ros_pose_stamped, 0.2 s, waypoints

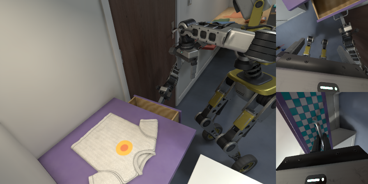R 515 -128 50, 73 50 -47, -39 -27 -88, 10. L 404 -10 332, 0 0 -100, 0 -100 0, 110. Base. Camera 792 572 719, -17 -80 -58, -94 31 -15
right_pose: {position: {x: 0.5155, y: -0.1278, z: 0.0496}, orientation: {x: -0.760, y: 0.399, z: -0.240, w: 0.453}}
right_gripper: {position: 0.0097}
left_pose: {position: {x: 0.4041, y: -0.0104, z: 0.3324}, orientation: {x: 1.000, y: 0.001, z: -0.001, w: 0.000}}
left_gripper: {position: 0.1100}
base: {forward: 0.0000, left: 0.0000, turn_left: 0.000}

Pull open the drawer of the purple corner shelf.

right_pose: {position: {x: 0.4955, y: -0.1411, z: 0.0496}, orientation: {x: -0.760, y: 0.400, z: -0.237, w: 0.454}}
right_gripper: {position: 0.0000}
left_pose: {position: {x: 0.4038, y: -0.0104, z: 0.3330}, orientation: {x: 1.000, y: 0.000, z: 0.000, w: 0.000}}
